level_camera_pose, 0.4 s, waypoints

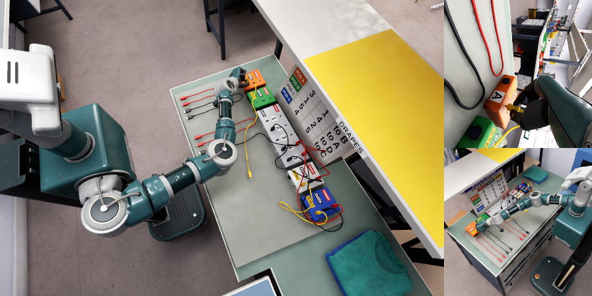R 77 827 686, 75 60 26, -35 3 94, 0, tips 16 37 124, 17 59 125, 7 45 63, -10 43 56, -22 42 51. Base. Camera 1723, -5 92 38, 100 5 0
R519707421575560526465503594000t500500500i500500500m500500500r500500500l500500500 B500500500

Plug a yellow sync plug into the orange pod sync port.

R520709421575560526465503594000t505526488i504472485
